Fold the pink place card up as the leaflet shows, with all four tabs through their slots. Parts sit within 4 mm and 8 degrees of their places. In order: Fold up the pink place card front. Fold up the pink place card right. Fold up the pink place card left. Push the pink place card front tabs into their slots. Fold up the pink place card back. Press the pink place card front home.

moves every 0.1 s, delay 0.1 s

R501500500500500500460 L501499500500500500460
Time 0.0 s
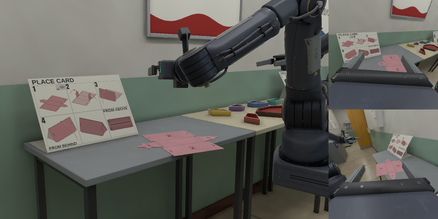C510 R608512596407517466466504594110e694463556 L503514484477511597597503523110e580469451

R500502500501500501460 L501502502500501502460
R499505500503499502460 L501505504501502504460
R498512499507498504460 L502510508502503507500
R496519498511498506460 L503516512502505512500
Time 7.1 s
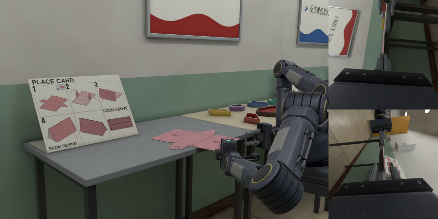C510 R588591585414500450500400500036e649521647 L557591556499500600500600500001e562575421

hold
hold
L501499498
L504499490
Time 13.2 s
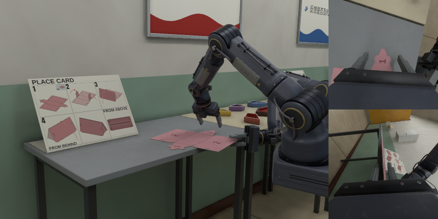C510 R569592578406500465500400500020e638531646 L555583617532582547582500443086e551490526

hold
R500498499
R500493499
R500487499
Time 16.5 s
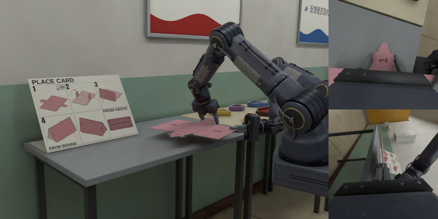C510 R569579578407499464501400500002e641518644 L554577615532582548583500444061e551487522

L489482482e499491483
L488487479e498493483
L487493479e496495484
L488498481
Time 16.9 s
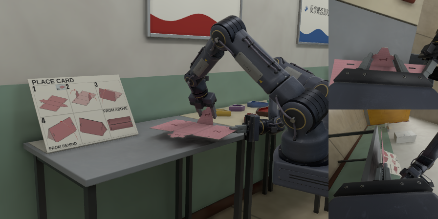C510 R569580577407500463500400500002e641518644 L548571607533582548582500443061e550483515

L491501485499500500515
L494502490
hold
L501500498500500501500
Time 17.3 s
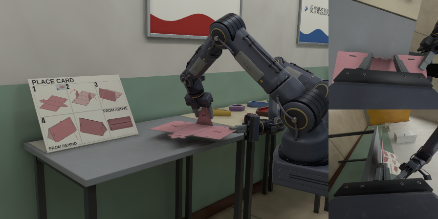C510 R569580578407500464500400500002e641518644 L545571603533582547582499443062e549483512

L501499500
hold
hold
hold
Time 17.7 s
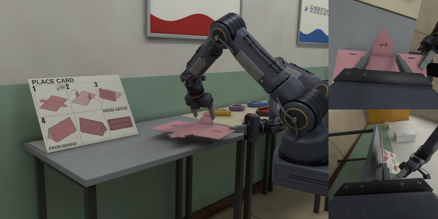C510 R569579578406500465500400500002e641518644 L545571603532582547582500443076e550482512

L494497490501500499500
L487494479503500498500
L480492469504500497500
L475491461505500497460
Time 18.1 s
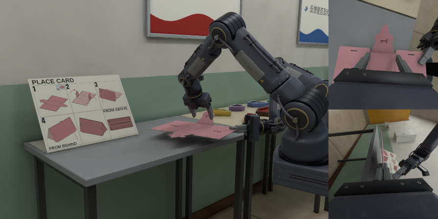C510 R569579578407500465500400500002e641518644 L540569595534580550582500443076e547482504

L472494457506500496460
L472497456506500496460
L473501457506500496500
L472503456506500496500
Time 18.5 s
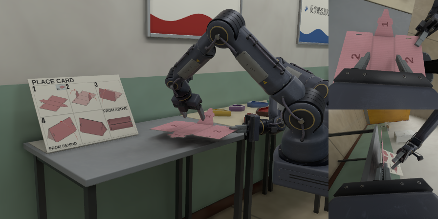C510 R569579578406500465500400500002e641518644 L527568576539573557583500444063e543483489

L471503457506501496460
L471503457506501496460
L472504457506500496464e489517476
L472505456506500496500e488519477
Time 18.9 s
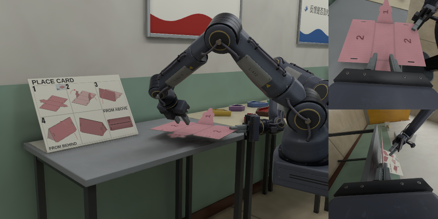C510 R569580578406500465500400500002e641518644 L514570557543564563582501443013e539489478

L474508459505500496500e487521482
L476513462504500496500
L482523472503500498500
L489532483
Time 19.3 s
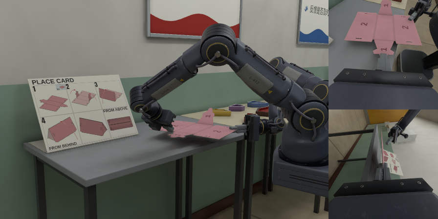C510 R569579578406500465500400500002e641518644 L504574542546558567582500443000e533498471

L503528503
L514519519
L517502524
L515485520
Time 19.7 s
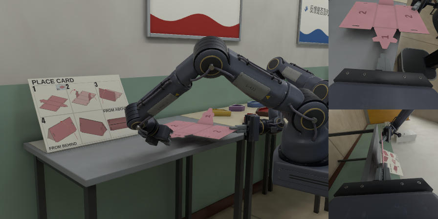C510 R569579578406500465500400500002e641518644 L506584547546557567582500443000e531502474

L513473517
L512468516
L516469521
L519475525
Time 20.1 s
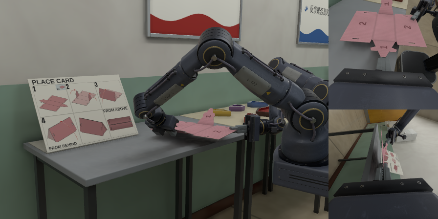C510 R569580578406500465500400500002e641518644 L512572554546558568583500444000e536493476

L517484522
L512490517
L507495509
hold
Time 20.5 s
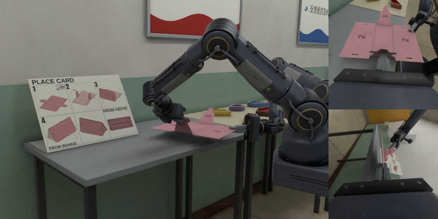C510 R569579578406499465501400500002e641518644 L517568562546558567582500443000e538490478

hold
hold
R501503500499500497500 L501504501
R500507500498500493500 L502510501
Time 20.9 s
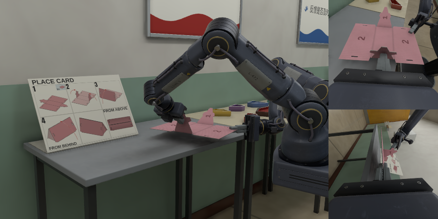C510 R569580578406500465500400501002e641518644 L517568562546558567582500443000e538490478

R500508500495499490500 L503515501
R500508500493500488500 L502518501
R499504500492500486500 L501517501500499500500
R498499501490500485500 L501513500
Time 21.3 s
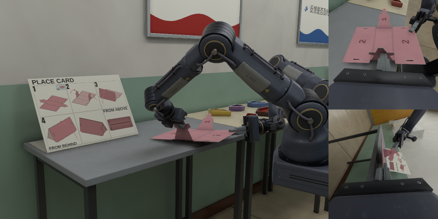C510 R568583578408513464481402511002e641512642 L517576563546558568583500444000e535494479

R497495502490500484500 L502508500500500500500
R496492502490500484500 L502504500
R496489503490500484500 L501502500
R495488503491500485500e518473488 L501500500
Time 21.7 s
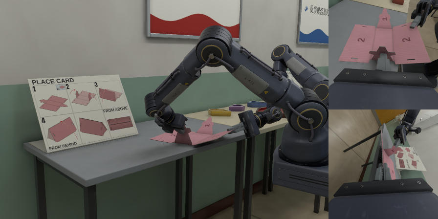C510 R567580579412526461462411525002e646498636 L518578563546558568583500444000e534495479

R494488503491500484500e519478489
R494489504490500484500e516482491
R494490505490500485500e514488494
R493490506490500485500e510491494
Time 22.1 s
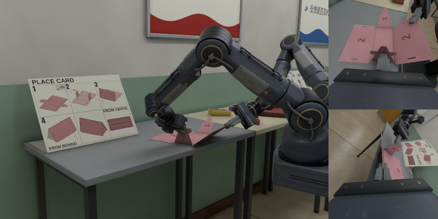C510 R564575581420539455443426537002e653490632 L518578563546558568583500444000e534495480

R492491506491501485500e502487489
R491492506491501485500e492483483 L501499500
R491492506490501485500e486481479
R491493506490500485500e482483478
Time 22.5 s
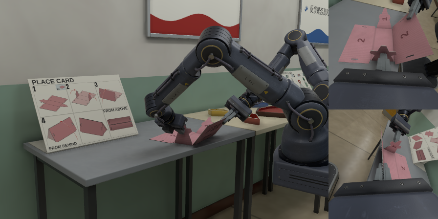C510 R559571584431550448428449547002e651483626 L518578563546558568583500444000e534495480

R491494506490500485500e480487481
R491494506490501484500
R490495506490501485500
R490497506490501485500
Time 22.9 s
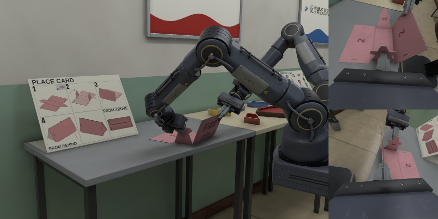C510 R555569587443556440419474553002e643479619 L518578563546558568583500444000e534495480

R489498507490500485500
R489498507490500486500
R492499505492501488500
R495499503495501492500
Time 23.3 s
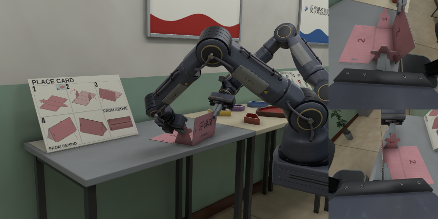C510 R550568590455558432416500555002e634482617 L518578563546558568583500444000e534495480

R498500502498500496500
R500499501499500499500
hold
R501499499
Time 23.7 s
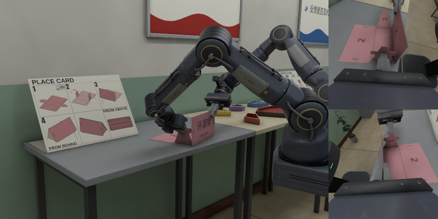C510 R549568591457558431417504555002e633483617 L518578563546558568583500444000e534495480

hold
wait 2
L502500501
hold
R501500500499500500500
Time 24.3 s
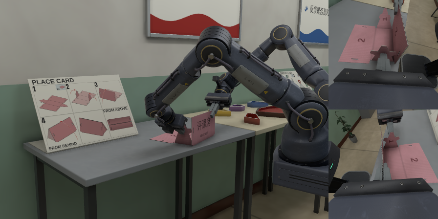C510 R549568591457558431417504555002e633482617 L518578563546558568583500444000e534495480

hold
hold
hold
R500499500499500499500 L500499499
R499499500498500498500
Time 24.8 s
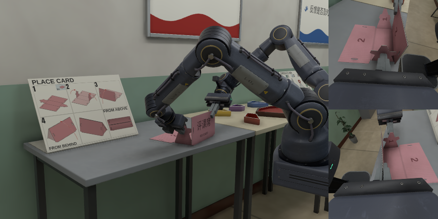C510 R549568591457558430417505555002e632483617 L518578563546558568583500444000e534495480

R498500501497500497500
R497500502497500496500
R497500502497500495500
R497500502496500495500
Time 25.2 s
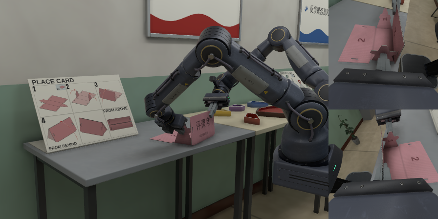C510 R548568592461558428417512555002e629485617 L518578563546558568583500444000e534495480

R497500502496500495500
R497500502496500495500
R497501502497500495500
R498500502498500497500
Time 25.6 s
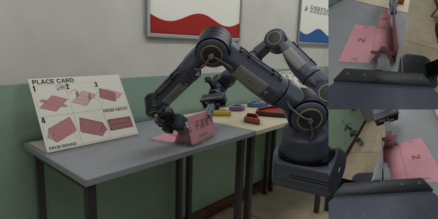C510 R546569593466556425419522554002e626487618 L518578563546558568583500444000e534495480

R500500501499500499500
hold
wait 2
L501498499500500500524
L499494495
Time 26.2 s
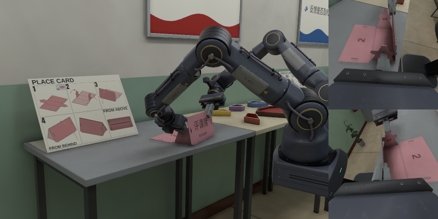C510 R546569593466556425419523553002e625488618 L518578562546558568583500444000e534495480

L497490490499499499500
L496484485497499498500
L497479484496499496500
L502473489495499492500
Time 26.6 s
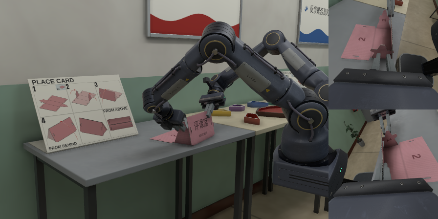C510 R546569593466556425419523553002e625488618 L516572557547558566583495445024e537491477

L508470495493500489500
L513477505493500490500
L517487514495500493500
L518497519498501496500e499501507
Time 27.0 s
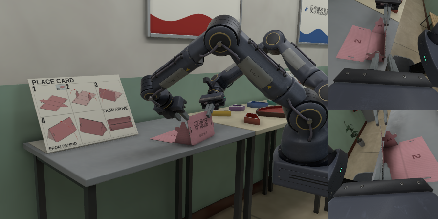C510 R546569593466556425419523553002e625488618 L521562559555557561582478447024e540487480

L517505519
L516509518
L515509516
L511508512
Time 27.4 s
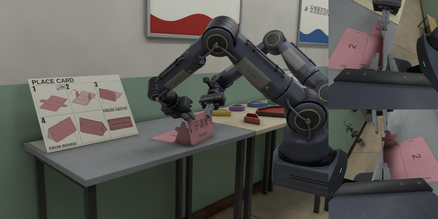C510 R546569593466556425419523553002e625488618 L527566567556557560581477446024e539488483

L508506508
L504502504
L502500501
hold
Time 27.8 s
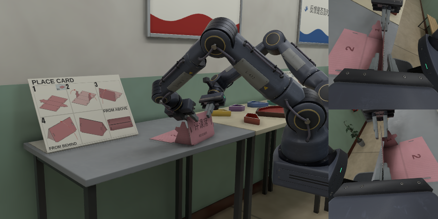C510 R546569593466556425419523553002e625488618 L529567569556557560581477446024e538489485

L501499499500500500476
hold
hold
hold
hold
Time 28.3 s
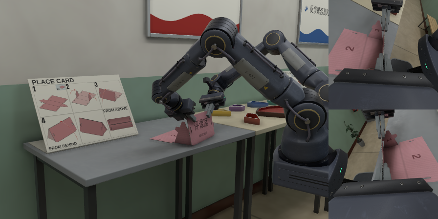C510 R546569593466556425419523553002e625488618 L529567569556557560581477446002e538489484

L501500500
hold
hold
hold
R501499499500500500514
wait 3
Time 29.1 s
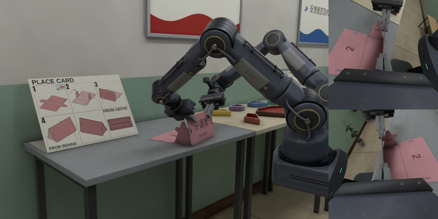C510 R546569593466556425419523554015e625488618 L529567569556556560581477446002e538489484

hold
hold
R502497504
R505492511
R509485519
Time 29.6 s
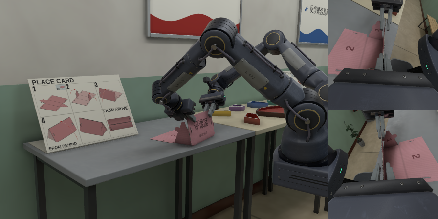C510 R547567596466556425419523554016e626487618 L529567569556556560581477446002e538489484

R512480527
R514486534501500503484
R515501538503500507500
R515516542505500509500
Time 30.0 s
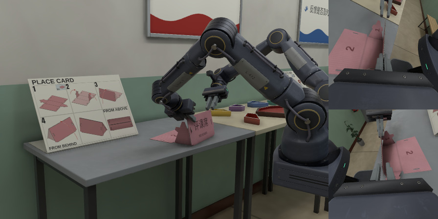C510 R553564612462556427417515554014e632487621 L529567569556556561581477446002e538489484

R512526540506500511500 L501499500
R508533529505500509500
R504537512503500505500
R497531496
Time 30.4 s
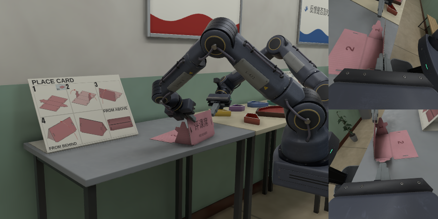C510 R556577622456556430416503555000e633495629 L529567569556557560581477446002e538489484

R488514480
R483502472
R484498472
R486496477
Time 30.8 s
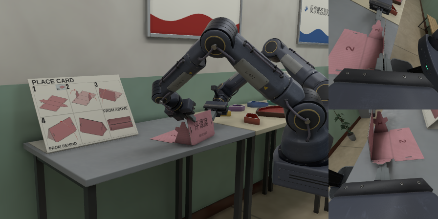C510 R549581611456556430416503555000e629496627 L529567569556557560581477446002e538489484

R488495480
R492496485
R495496490
R497497495
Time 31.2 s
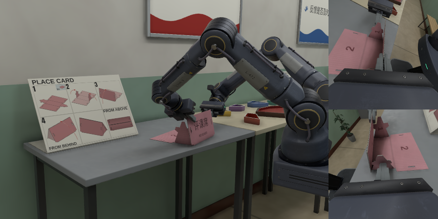C510 R545579606456556430416503555000e626495625 L529567569556557560581477446002e538489484

hold
hold
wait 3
R502500500
hold
